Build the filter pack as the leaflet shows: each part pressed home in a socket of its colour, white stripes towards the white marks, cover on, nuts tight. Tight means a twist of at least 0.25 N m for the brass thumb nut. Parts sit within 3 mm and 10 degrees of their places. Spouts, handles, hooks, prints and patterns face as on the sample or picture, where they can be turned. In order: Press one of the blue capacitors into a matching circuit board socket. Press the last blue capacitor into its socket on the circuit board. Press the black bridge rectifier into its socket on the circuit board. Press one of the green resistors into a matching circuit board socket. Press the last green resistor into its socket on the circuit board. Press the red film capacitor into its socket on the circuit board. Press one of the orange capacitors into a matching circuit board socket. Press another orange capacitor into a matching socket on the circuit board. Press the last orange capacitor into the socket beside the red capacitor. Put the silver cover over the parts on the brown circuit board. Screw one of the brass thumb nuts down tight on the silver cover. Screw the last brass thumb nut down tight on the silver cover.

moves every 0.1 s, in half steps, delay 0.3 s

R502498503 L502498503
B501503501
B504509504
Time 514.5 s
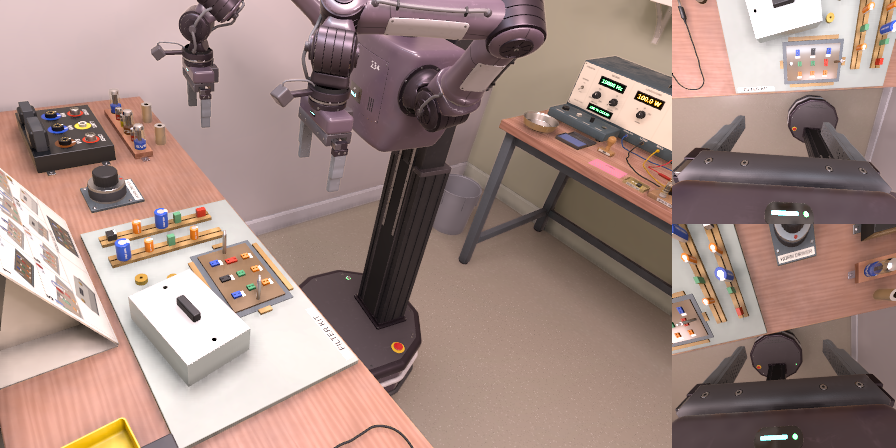C536 R434641537500600500454500589110e464558606 L509617446500600500454500589110e582545466

B508518508
B511528512
B514537516
R505500492 B517544519
B520550522
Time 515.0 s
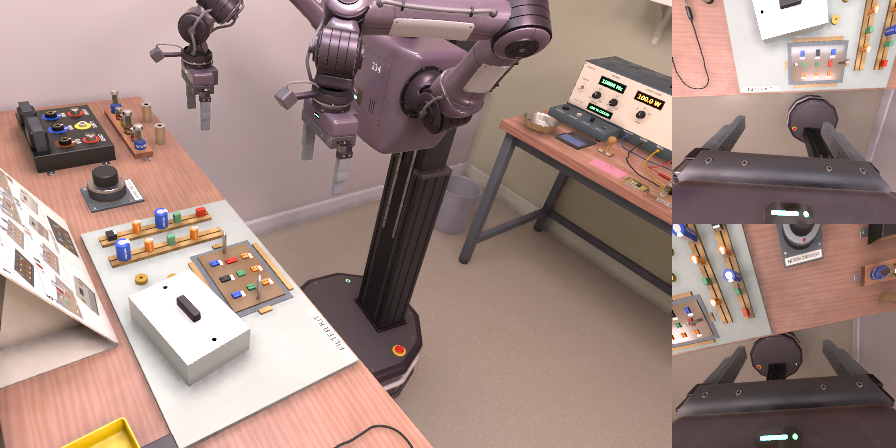C536 R436641525500600500451501587110e464558596 L513616435500600500451500587110e585545459

B521554523
B522557525
B523559526
B523559526
B522558525
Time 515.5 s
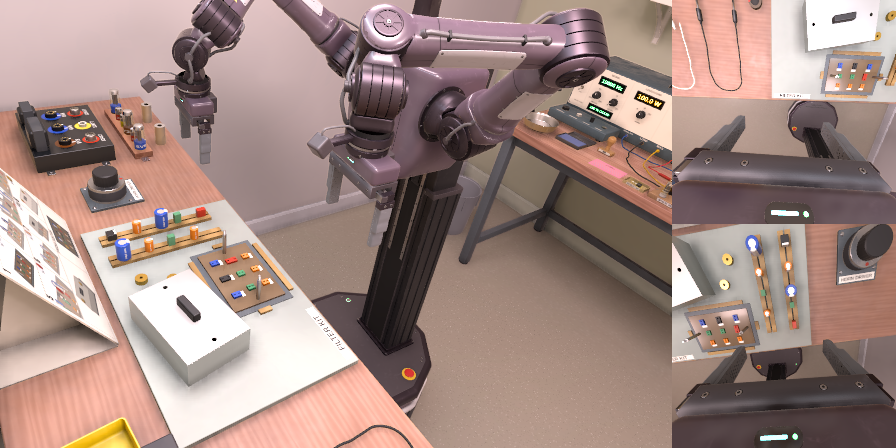C536 R444641486500600500445500583110e466558558 L527616403500600500444500583110e598545431

R502498503 B521555524
B520551522
B518545519
B515538516
B512530513
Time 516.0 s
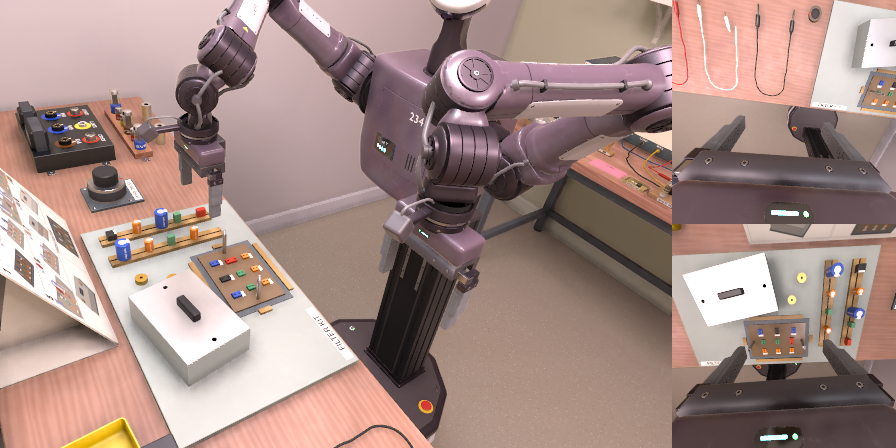C536 R458641441500600500437500578110e472558515 L549617367500600501437500577110e617545402

B509522510
B506513506
hold
hold
hold
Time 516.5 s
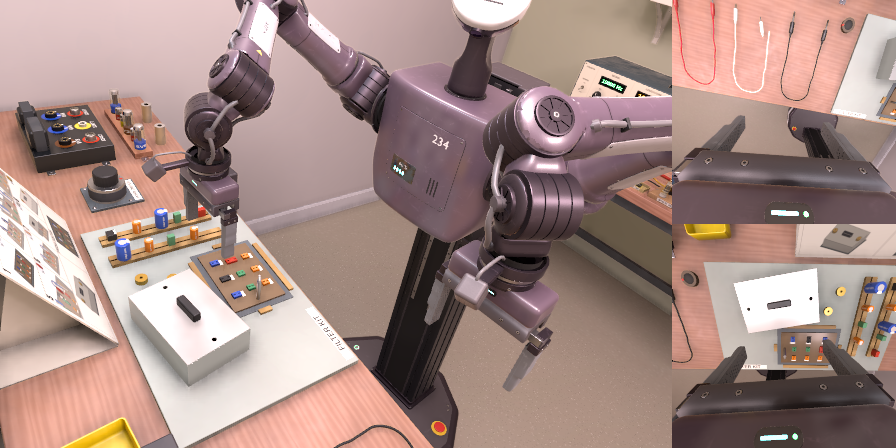C536 R466641420500600500434500575110e477558495 L560617350500600501433500574110e626545388

hold
hold
L503500498
R501494502 L501492502
R499480506e501484497 L499478506e493480500
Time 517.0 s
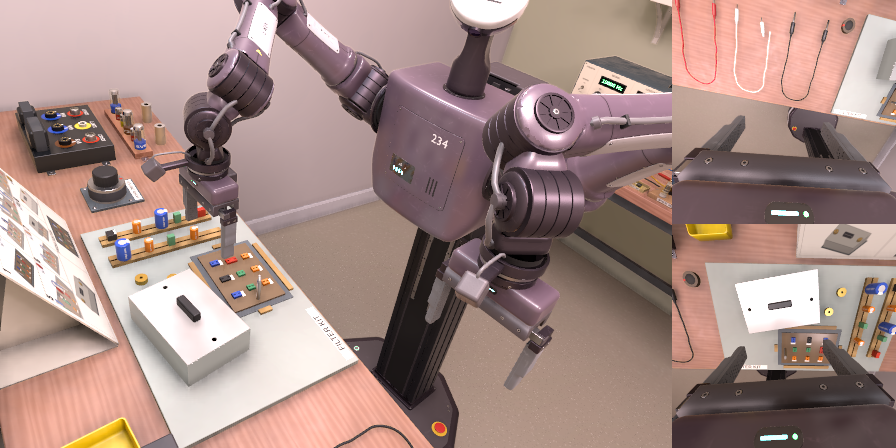C536 R465641421500600500434500575110e477558495 L559616351500600500433500574110e626545388

R499462506e500466496 L500462507e493464497
R500450504e501458494 L502452506e492454498
R502448503e503458493 L502448503e489454502
R502456503e501460494 L501454502e490458499
R499462503e500462496 L501460502e492460495
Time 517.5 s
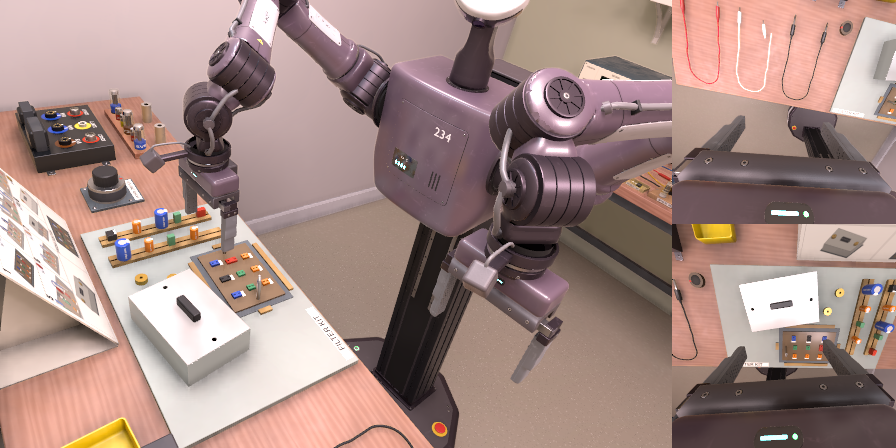C536 R465632421500600500434500575110e477551495 L560608351500600500433500575110e626539389

R499460503e500462496 L499460503e492460495
R499458503e501462494 L500458504e493460497
R500462504e498464494 L500464504e493462497
R500474504e496470493 L502474503e496468493
hold
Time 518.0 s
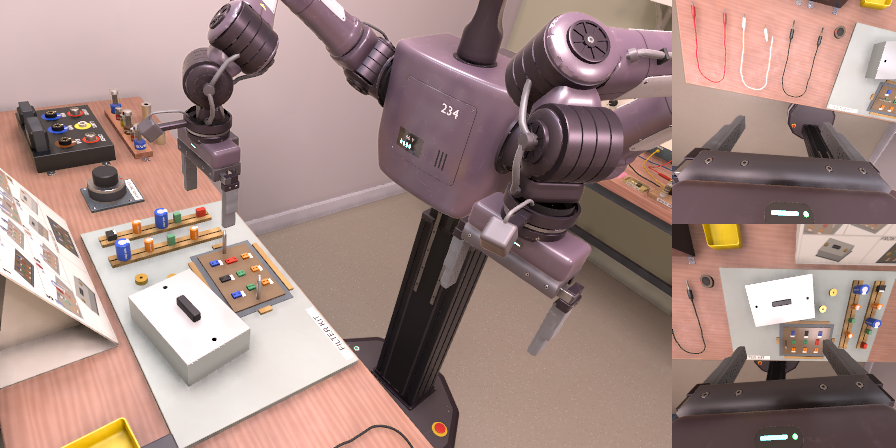C536 R465622421500600500434500575110e477540495 L559597350500600500433500574110e625527389

hold
hold
hold
hold
R498502511500500500460
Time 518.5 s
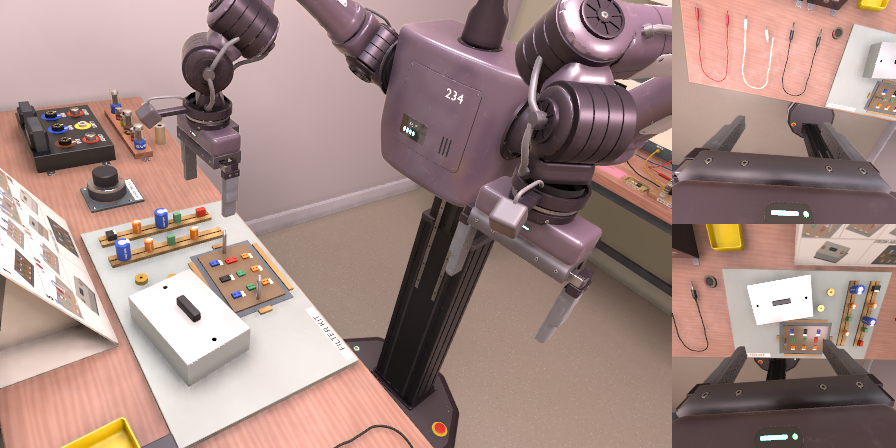C536 R465619421500600500434500575110e477536495 L560594350500600500433500574110e626523388

R492508522500502500460 L500498504
R481518536500502500460
R470528550500502500460
R462536567500504500460
R454542580500504500470e477518560
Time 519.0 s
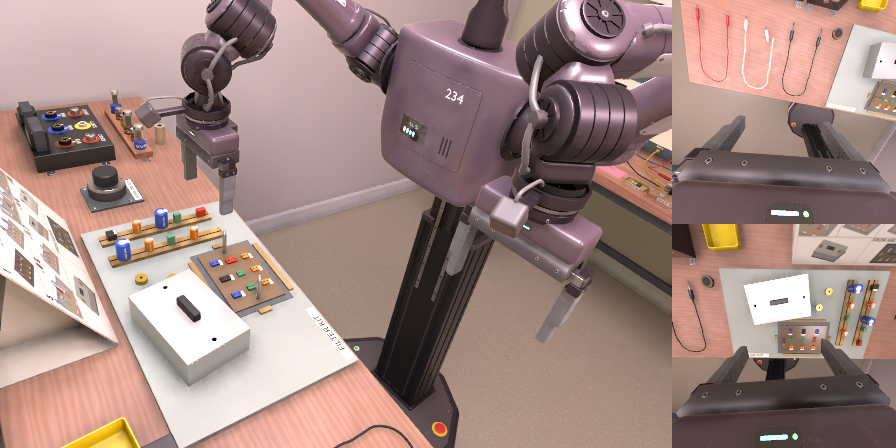C536 R462622426500600500434500575083e475537498 L560594350500600500433500574110e626523388

R453546585498504501500e480518561
R453546585498504501500e478526562
R451546583500504500500e473544562
R450546585502504499500
R450546585500504500500
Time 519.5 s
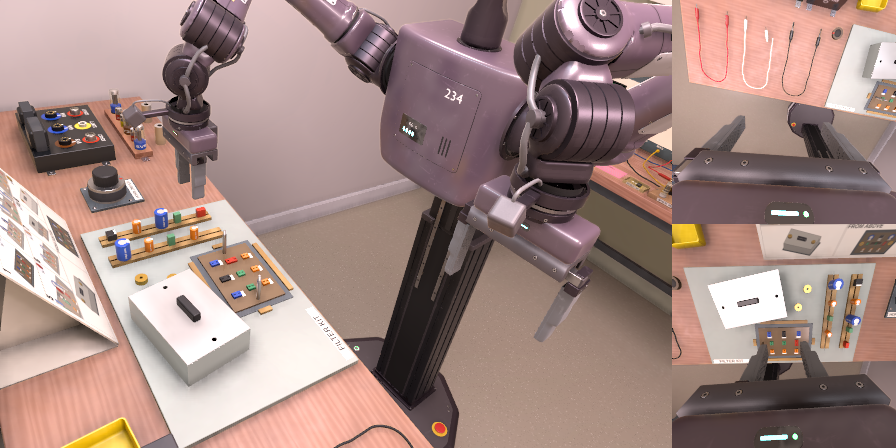C536 R449634447500600500437500578046e468542515 L560594350500600500433500574110e626523388

R451548583500506500500
R454548584e491546553
R455550581501504502500e492554550
R455556579501504502500e494558547
R457562573500504500500e496556538
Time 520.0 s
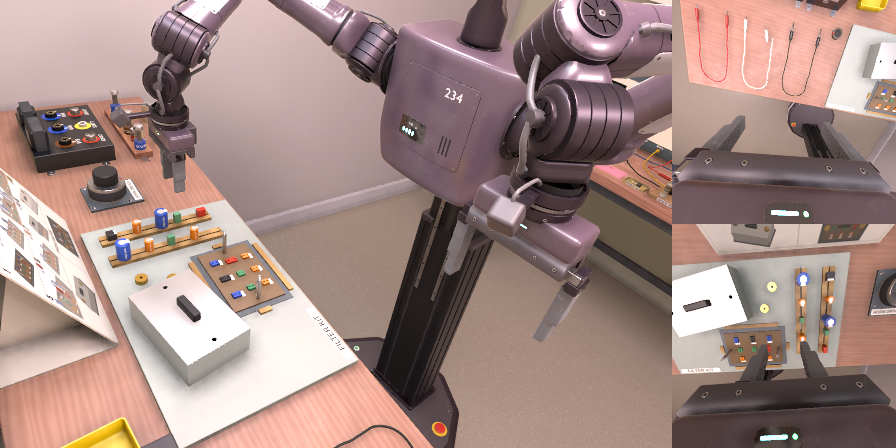C536 R435648470501600500440501580046e464554533 L559594350500600500433500574110e626523388

R461572565500504500500e497554528
R467578557501504502500e496550517
R478576543e497544509
R486570526e493544497
R494556513e494534494
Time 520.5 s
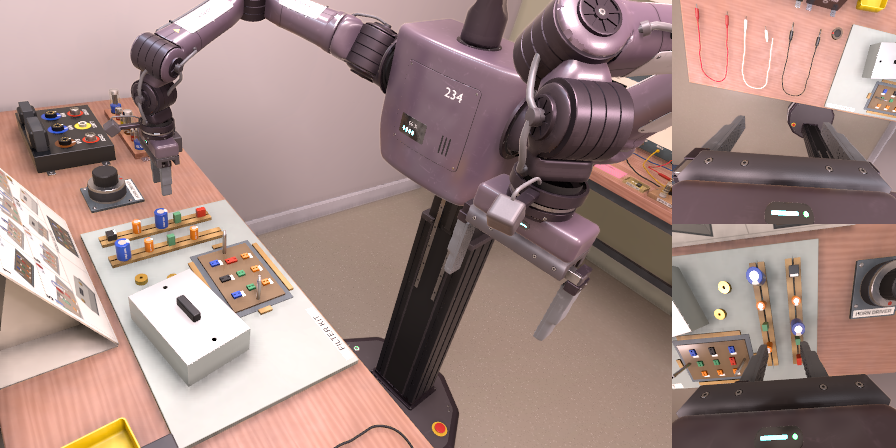C536 R424668488501600500444500583046e463570543 L559594351500600500433500574110e626523388

R500540504498502501500
R503522501
R503510501
hold
hold
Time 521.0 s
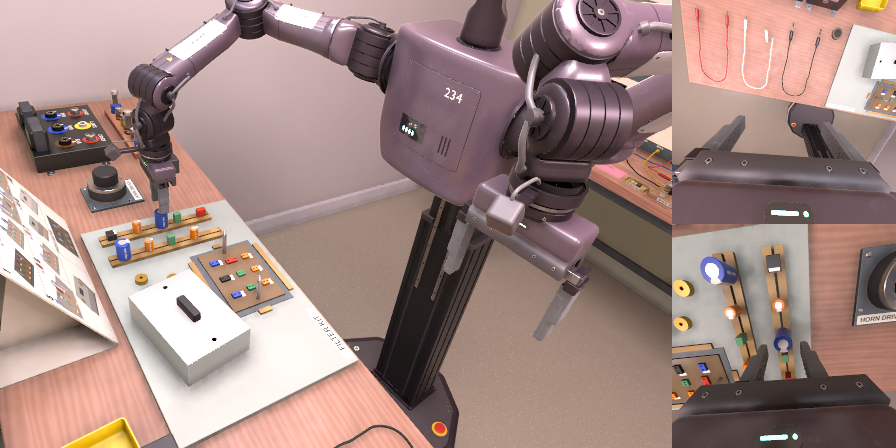C536 R422680491500600500444501583046e463577544 L559594351500600500433500574110e626523388

R502498499
hold
hold
hold
R504496502
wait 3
R503506501
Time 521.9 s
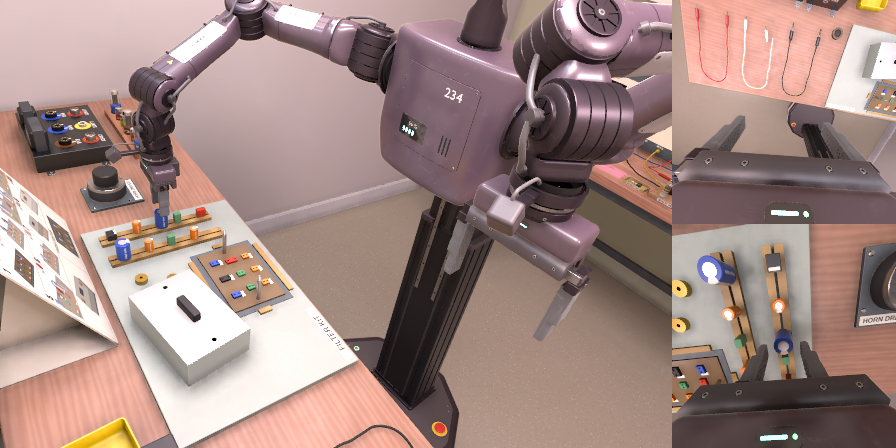C536 R422680491500600500444500583046e463578544 L559594351500600500433500574110e626523388

R503516501500498500500
R503528498
R503538498500498500500
R502538499
R503528501
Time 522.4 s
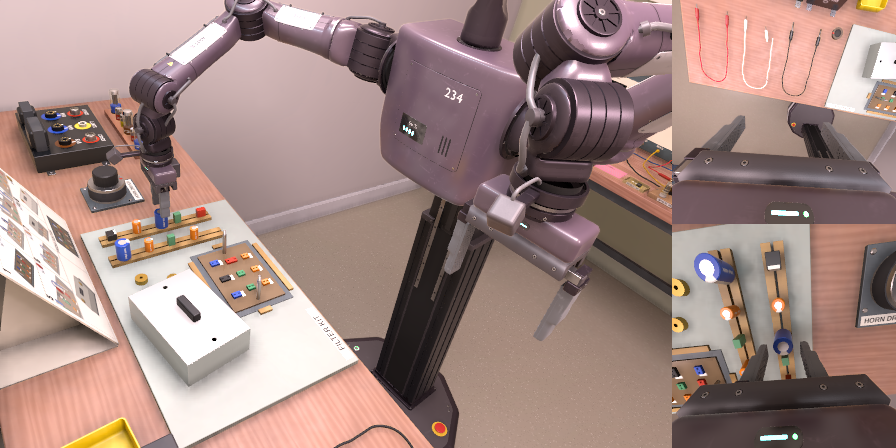C536 R422683490500600500444500583046e462579542 L559594351500600500433500574110e626523388

R503516501
R503508501
hold
hold
R501498502500500500460
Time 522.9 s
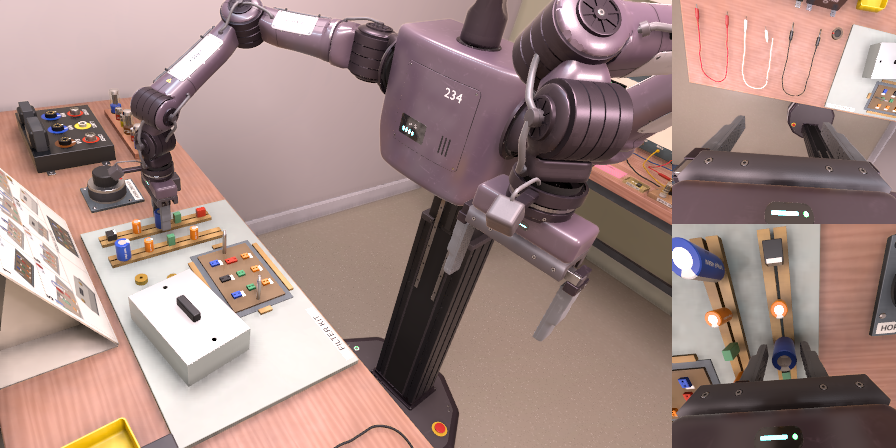C536 R422691490500600500443500582046e461582540 L559594351500600500433500574110e626523388

R501498502500500500460
R503498501500500500460
hold
hold
R503498501501500502470
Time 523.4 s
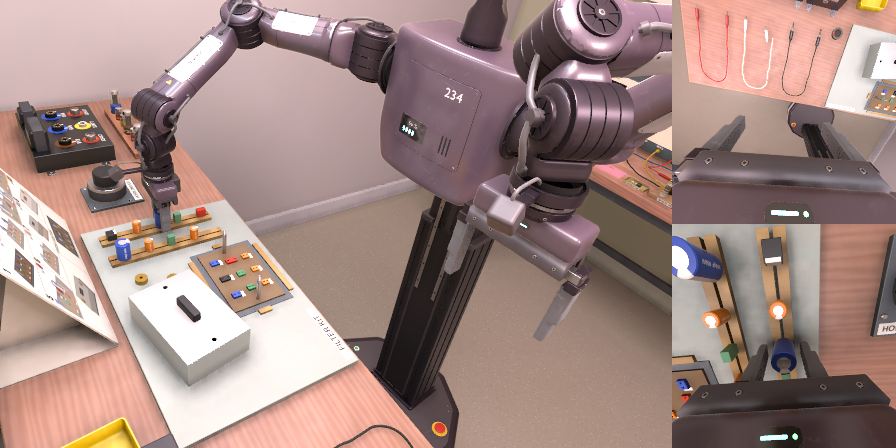C536 R422692490501600500443501582037e461582540 L559594351500600500433500574110e626523388

hold
hold
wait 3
R501490502
R503478501
R502462499
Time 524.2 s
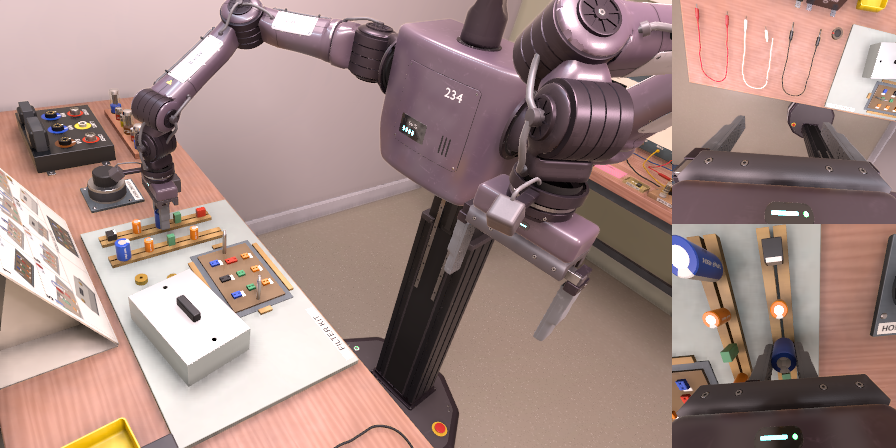C536 R422692490500600500443500582029e461582540 L559594351500600500433500574110e626523388

R504452500
R514456489
R525468477e498486494
R540484462e495488484
R555494448500498500500e491496479
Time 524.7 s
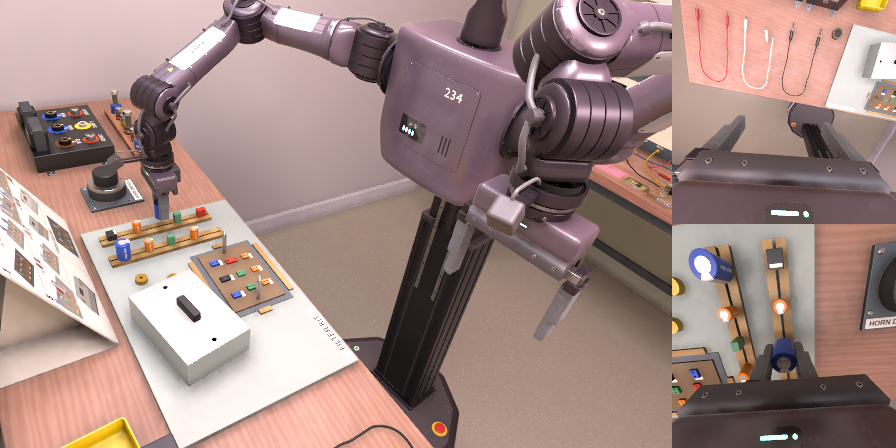C536 R423682489500600500443500582029e462579543 L559594351500600500433500574110e626523388

R565498439e489500469
R573500432e487498461
R576500430e486500449
R575498428
R573498429
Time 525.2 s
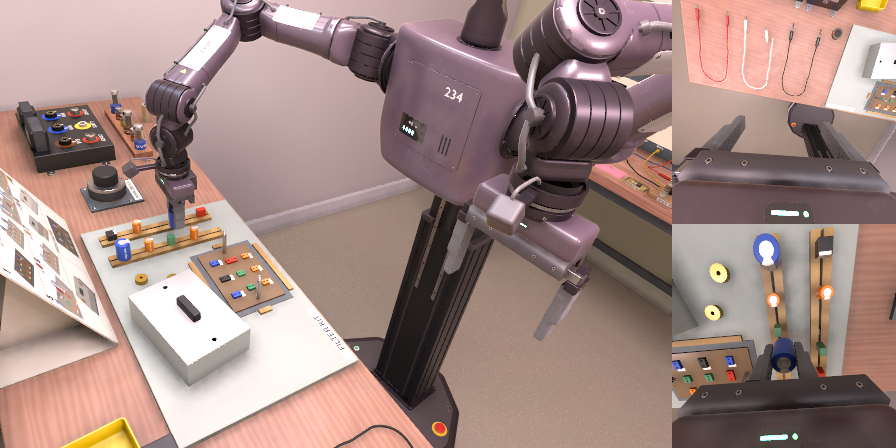C536 R440681473500600500442500582029e460577537 L559594351500600500433500574110e626523388

R574498431499498498500
R574498431e492500432
R573498432
R570500436
R562500441
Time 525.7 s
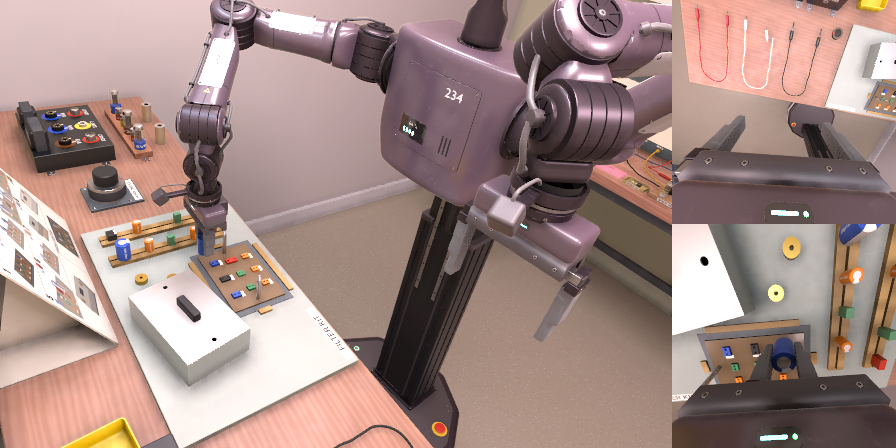C536 R459681455500600500442500581029e458578521 L559594350500600500433500574110e626523388

R549506454
R538516466e505508452
R523524480
R509524492
R503520501
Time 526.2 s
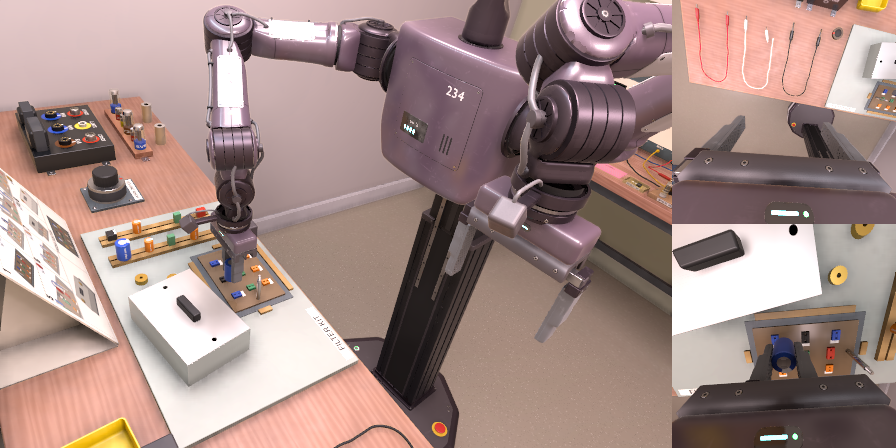C536 R474683440500600500442500581029e458580504 L560594350500600500433500574110e626523388

R500510504
R499504503
R501500502
hold
hold
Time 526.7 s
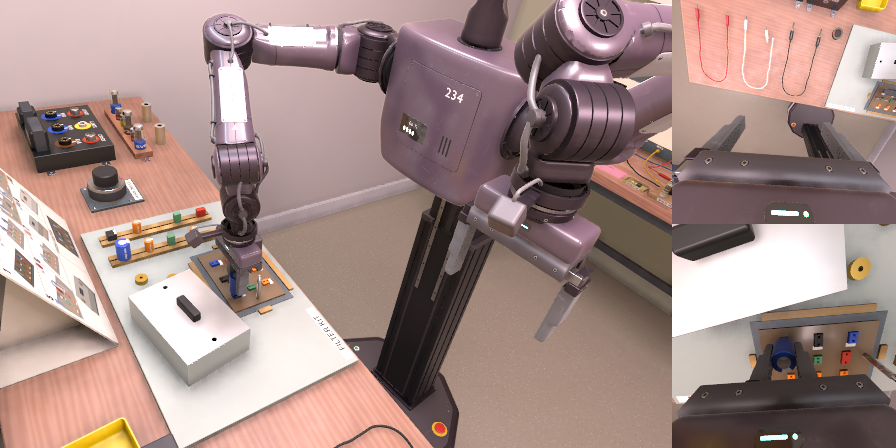C536 R475687439500600500442500581029e459583502 L559594350500600500433500574110e626523388

hold
hold
R499500503
R498500504
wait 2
R502498503
hold
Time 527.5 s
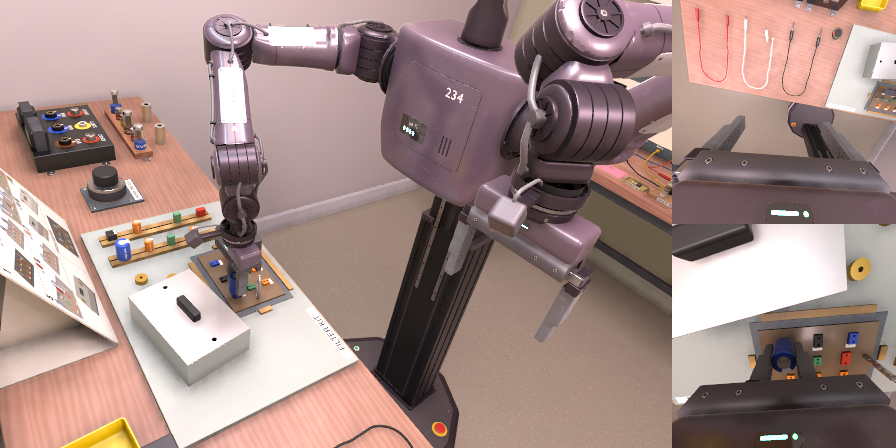C536 R475688439500600500442500581029e459583502 L559594350500600500433500574110e626523388

hold
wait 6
R501500502500510500500
R501502502500522500500
R501504502500526500500
R501504502498526501500
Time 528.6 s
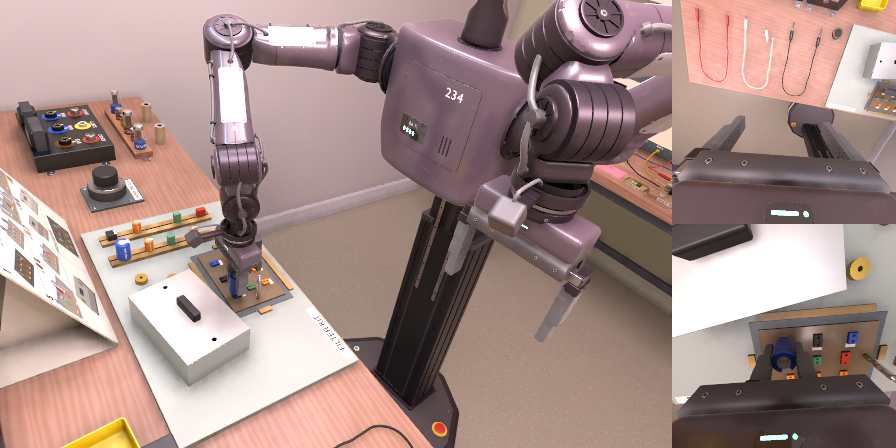C536 R475688439500600500444500583029e459583502 L560594350500600500433500574110e626523388

R502506503500516500500
R502510503
R500512504500500500500
R500514504
R500518504e502522499
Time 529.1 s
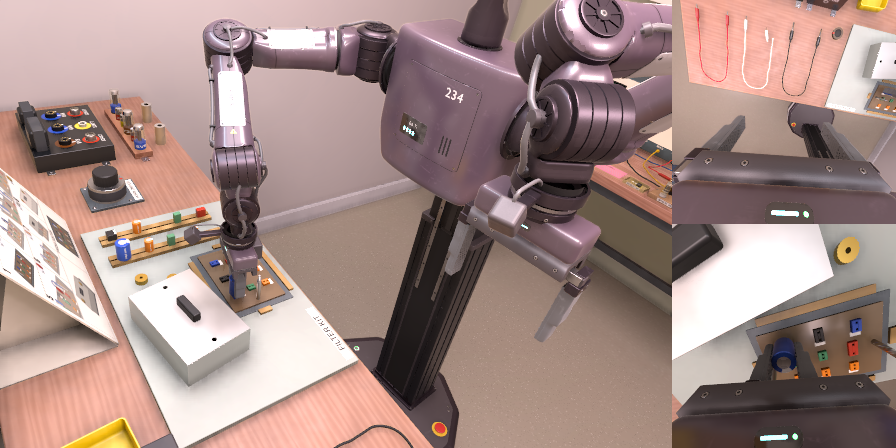C536 R475689439500600500459500591029e459586502 L560594350500600500433500574110e626523388

R500518504e503528501
R500522504e502518499
R499524506e502516496
Re502514499
hold
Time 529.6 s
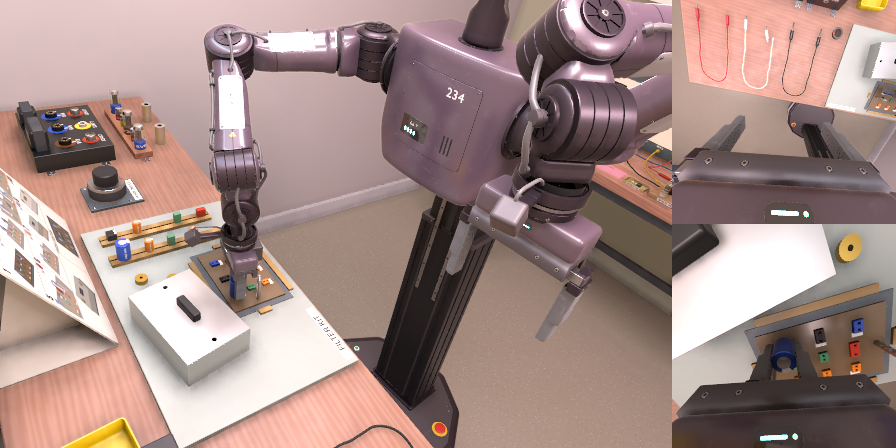C536 R475690439500600500459500591029e459588503 L560594351500600500433500574110e626523388

hold
hold
R499514503
R499506503500500500510
R498504501
hold
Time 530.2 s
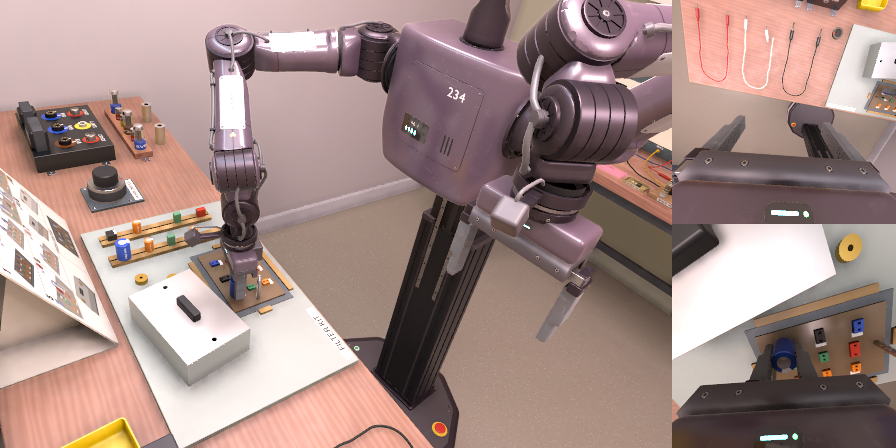C536 R475690439500600500459500591029e459588503 L560594350500600500433500574110e625523388

hold
R502502503
hold
hold
hold
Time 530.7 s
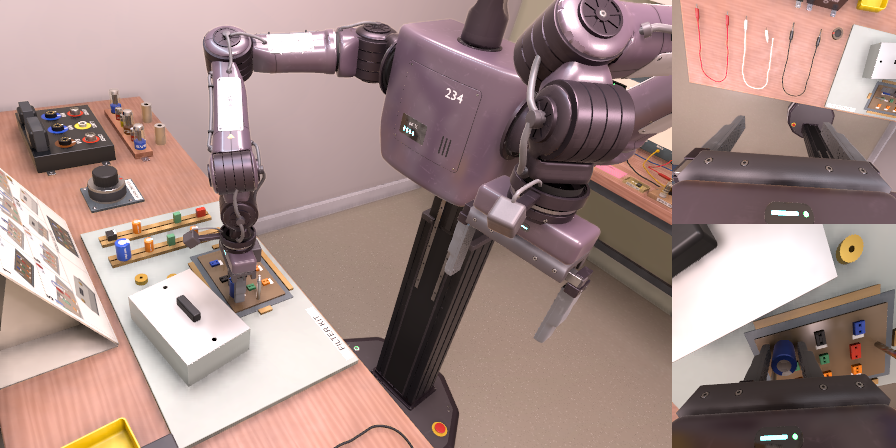C536 R475691439500600500459500591039e459589503 L559594350500600500433500574110e626523388

hold
hold
R501490502
R501476502
R499456503
R498440504500500500508
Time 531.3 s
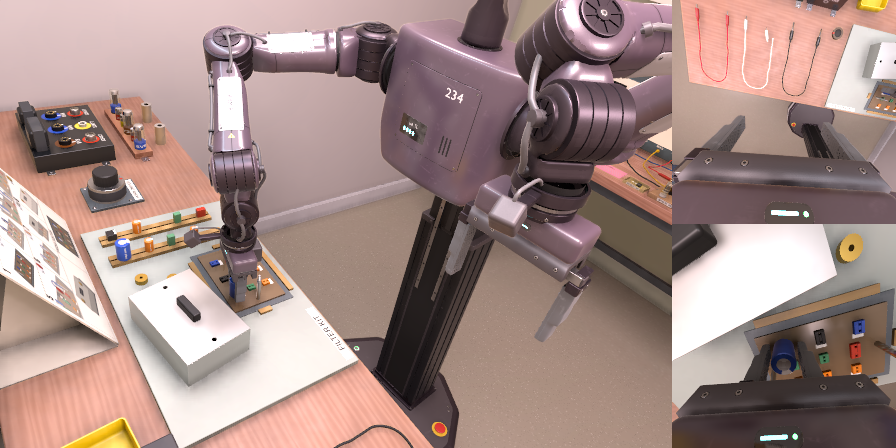C536 R475691439500600500459500591039e459588503 L559594350500600500433500574110e626523388

R483436506
R465446513500498500500
R442466521500494500500e497472525
R420486527500492500500
R406496532500492500500
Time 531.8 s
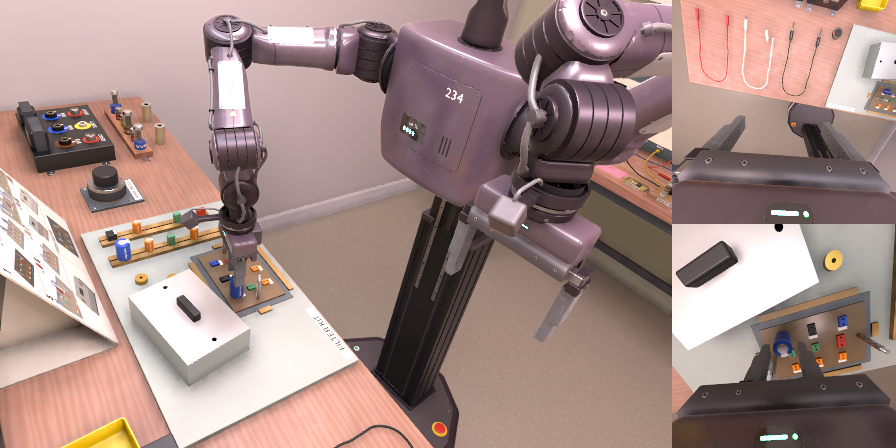C536 R471676440500600500459500591039e458582508 L560594350500600500433500574110e626523388

R403500534500492500500
R400498533500492500500
R400498533501492502500
R402498532499492503500
R405500533498492501500e502494489
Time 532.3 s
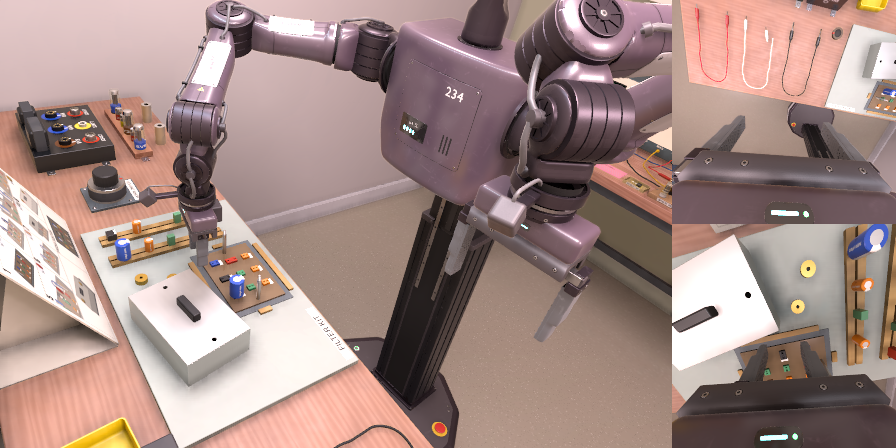C536 R449674447501600500452500588047e457579516 L559594350500600500433500574110e626523388

R406500532500492500500
R411498528501492502500
R428506525501492502500
R448514519
R467522512
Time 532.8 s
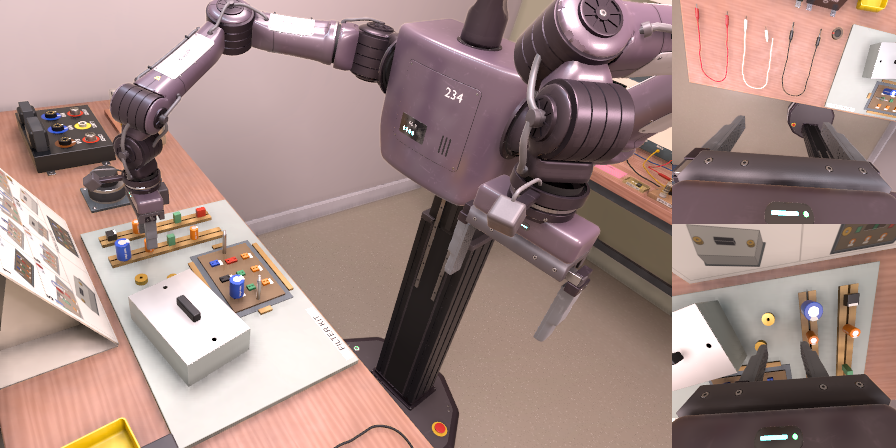C536 R419674456501600500445500584047e457578514 L559594351500600500433500574110e626523388

R485528507498498501500
R498522504
R501512502
hold
hold
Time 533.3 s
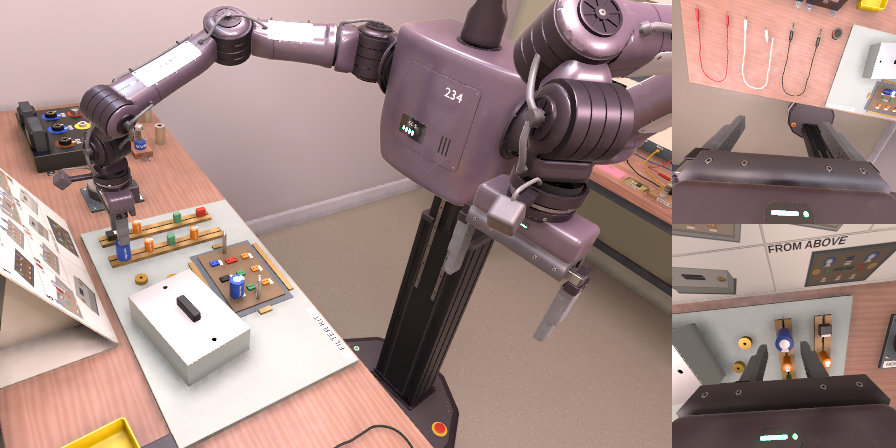C536 R410680459501600500443501582047e458582509 L559594350500600500433500574110e626523388

hold
hold
hold
R504498502
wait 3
R504506502
R506516501
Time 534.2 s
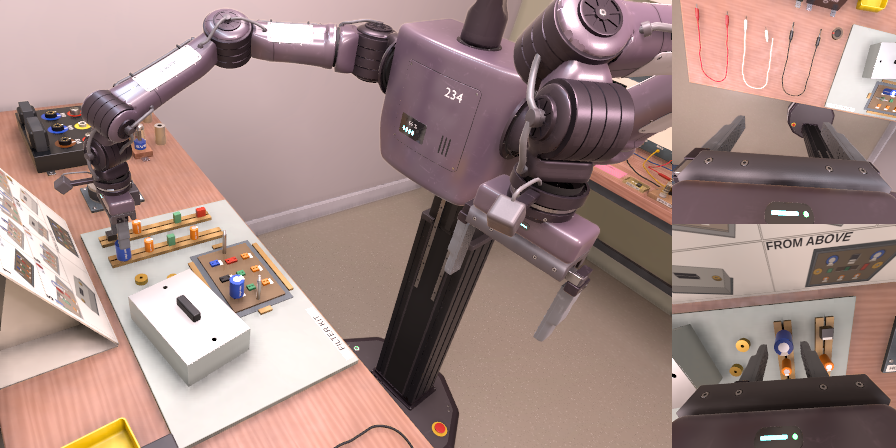C536 R410681459500600500443500582047e458582509 L559594350500600500433500574110e626523388

R506530501
R504538502
R504536502
R503528501
R503516501
R503508501
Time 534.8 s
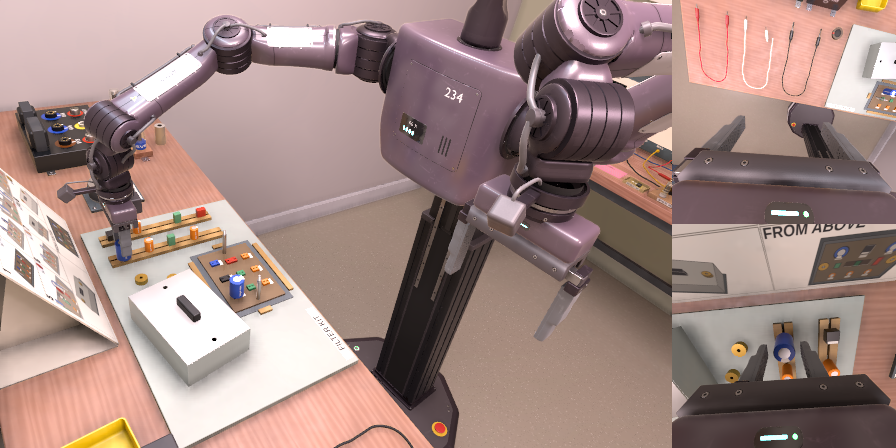C536 R411689459500600500443500582047e458587507 L559594350500600500433500574110e626523388

hold
hold
R502498503500500500460
R502498503500500500460
R502498503500500500460
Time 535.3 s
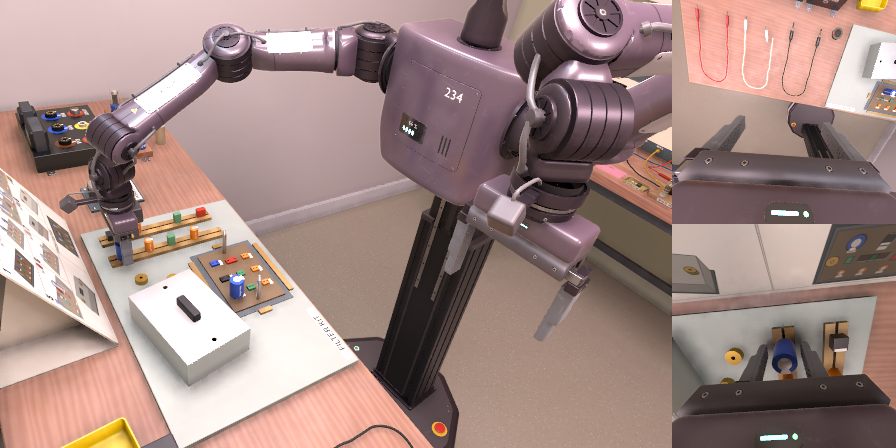C536 R411692459500600500443500582047e458589506 L559594350500600500433500574110e626523388

hold
R503498501500500500460
hold
hold
hold
hold
